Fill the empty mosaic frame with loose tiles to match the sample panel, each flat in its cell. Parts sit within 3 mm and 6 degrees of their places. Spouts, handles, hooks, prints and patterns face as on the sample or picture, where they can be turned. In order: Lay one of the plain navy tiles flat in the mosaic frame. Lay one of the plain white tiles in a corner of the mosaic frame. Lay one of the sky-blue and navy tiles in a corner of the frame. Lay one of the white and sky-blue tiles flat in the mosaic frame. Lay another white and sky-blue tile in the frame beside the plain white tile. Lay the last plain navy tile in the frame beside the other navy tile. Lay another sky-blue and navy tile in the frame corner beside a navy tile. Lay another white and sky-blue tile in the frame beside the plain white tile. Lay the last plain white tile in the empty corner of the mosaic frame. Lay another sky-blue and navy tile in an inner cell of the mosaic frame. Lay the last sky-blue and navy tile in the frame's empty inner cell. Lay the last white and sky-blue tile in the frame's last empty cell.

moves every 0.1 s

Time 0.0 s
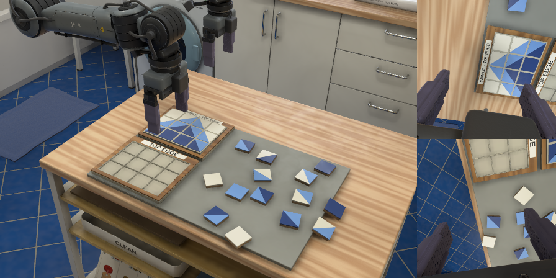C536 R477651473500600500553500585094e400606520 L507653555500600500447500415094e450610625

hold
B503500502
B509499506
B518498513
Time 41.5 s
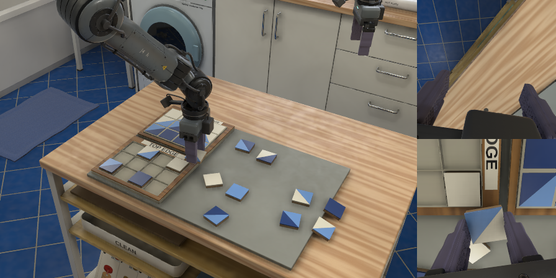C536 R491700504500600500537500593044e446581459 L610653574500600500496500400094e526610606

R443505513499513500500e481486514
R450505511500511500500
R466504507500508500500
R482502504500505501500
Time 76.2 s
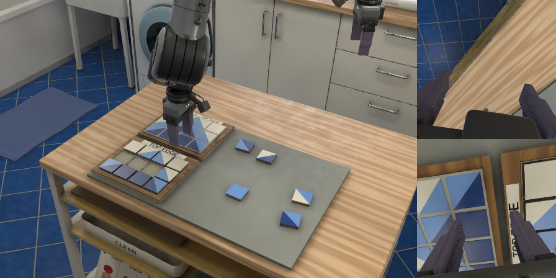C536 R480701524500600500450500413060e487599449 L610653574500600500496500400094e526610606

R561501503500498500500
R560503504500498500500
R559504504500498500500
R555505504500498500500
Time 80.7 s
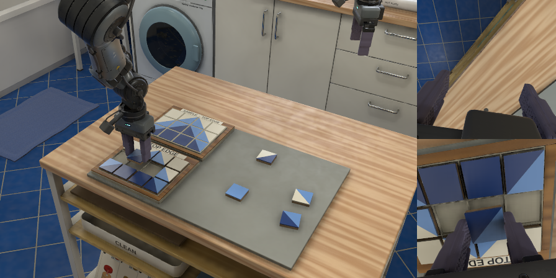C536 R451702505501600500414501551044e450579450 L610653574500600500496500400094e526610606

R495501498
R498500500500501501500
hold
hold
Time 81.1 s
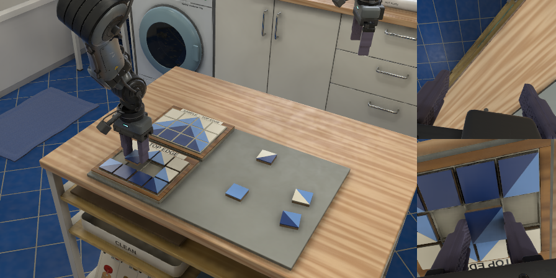C536 R450702505500600500416500554044e449578451 L610653574500600500496500400094e526610606

R501503500
R501506500
R500508500
R499508500
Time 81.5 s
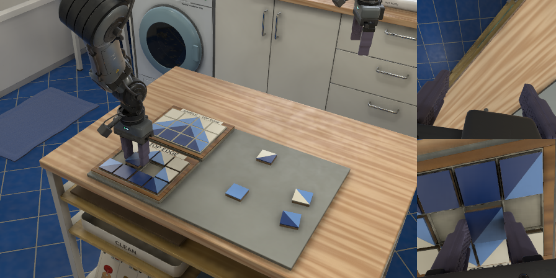C536 R450705505500600500415500553044e449580452 L610653574500600500496500400094e526610606

R500507500
R501505500
hold
R500501500500500500510
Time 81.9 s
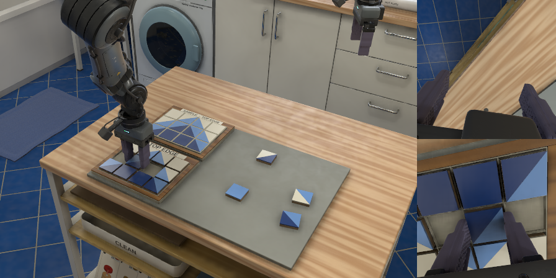C536 R451707505500600500415500553044e450581453 L610653574500600500496500400094e526610606

hold
hold
hold
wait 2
R500498500
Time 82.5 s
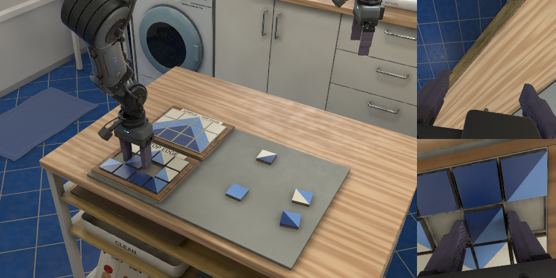C536 R451707505500600500415500553054e450581453 L610653574500600500496500400094e526610606

R500496500500500500506
R503492498
R509488496500499500500
R523488487500498500500
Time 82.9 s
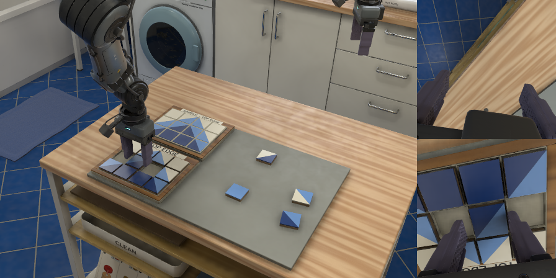C536 R452703504500600500415500553057e450579450 L610653574500600500496500400094e526610606

R537491480500497500500
R549495474500496499500
R554498472500496500500
R556500471500496500500
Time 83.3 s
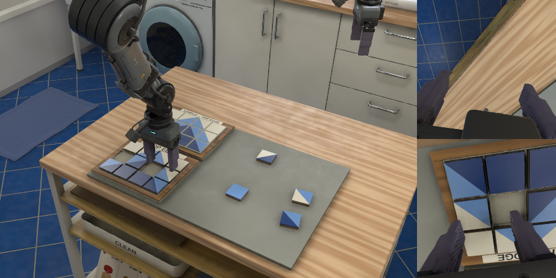C536 R472701494500600500412500548060e458577439 L610653574500600500496500400094e526610606

R557500471500496500500
R556500471500496500500
R556500470500496500500
R555500470500496500500
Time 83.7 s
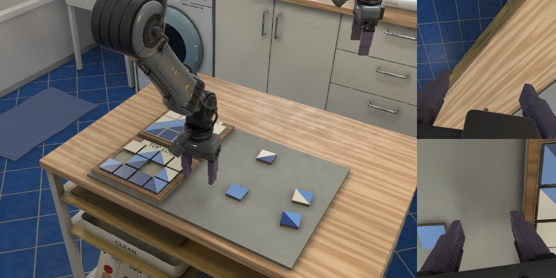C536 R494701482501600500410501543060e469576430 L610653574500600500496500400094e526610606

R555500471500496500500
R555501471500496500500
R556501470500496500500
R556502471501496501500
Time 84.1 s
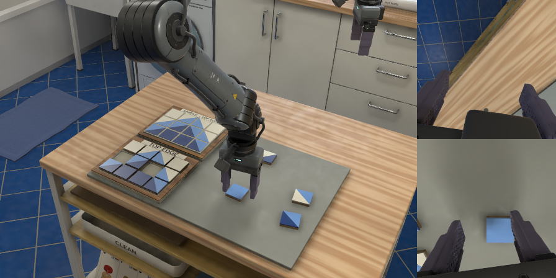C536 R522701467501600500407501537060e479578427 L610653574500600500496500400094e526610606

R555504472501495501500
R551505474500496500500
R544505476500497500500
R530503484500498500500
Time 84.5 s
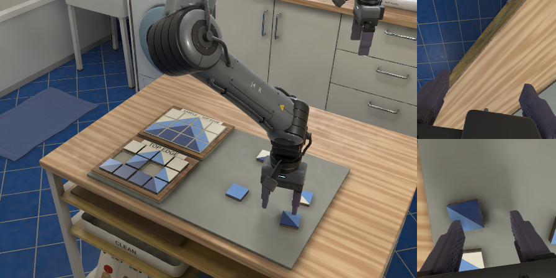C536 R544703455500600500405500532060e491584428 L610653574500600500496500400094e526610606

R516501492
R505501497500499500500
hold
hold
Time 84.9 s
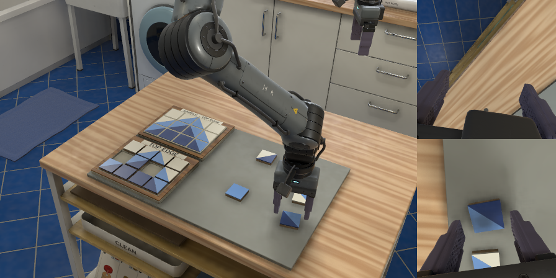C536 R548703453501600500405500530060e494585429 L610653574500600500496500400094e526610606

hold
hold
R499504500
R499507500
R500509500
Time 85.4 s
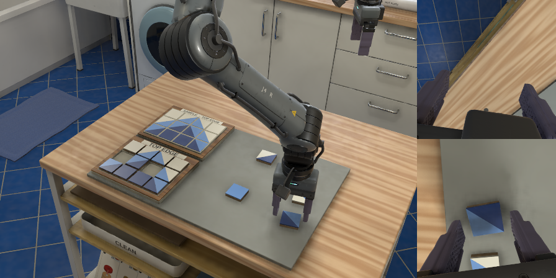C536 R548705453500600500405500530060e494585429 L610653574500600500496500400094e526610606

R501509500
R501508501
R500506501499500500480
hold
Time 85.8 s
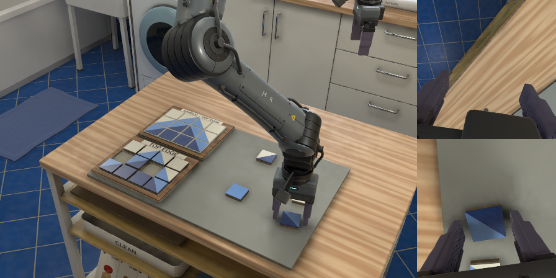C536 R548708453500600500405501530060e495587431 L610653574500600500496500400094e526610606

R499502500500500500500
hold
hold
R500500500
R500500500500500500495
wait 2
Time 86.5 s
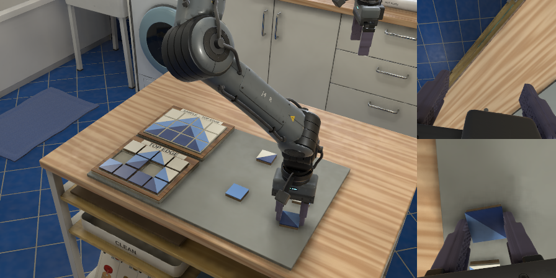C536 R548709453501600500405501530044e495588431 L610653574500600500496500400094e526610606

R500498500
R499494500
R497487502
R491481504500501500500
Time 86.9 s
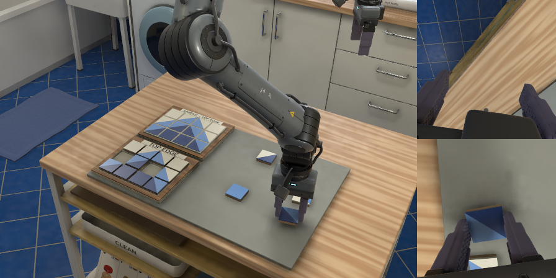C536 R547705454501600500405501530044e494586430 L610653574500600500496500400094e526610606

R477481511500502500500
R462485519500503500500
R450492526501504500500
R445497529501505500500
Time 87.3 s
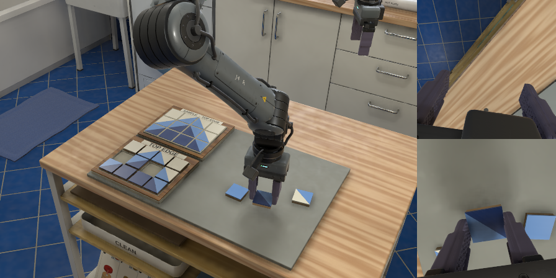C536 R529699463501600500407501535044e484579426 L610653574500600500496500400094e526610606

R443499529500505500500
R443500530500504500500
R443500529500504500500
R443500529500505500500
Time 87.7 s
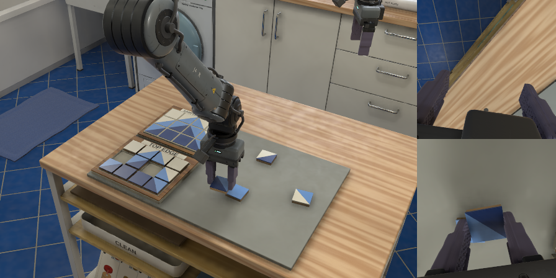C536 R504699476500600500409500542044e473575427 L610653574500600500496500400094e526610606

R443501529500505500500
R443501530500505500500
R443503529500505500500
R444504529500505500500
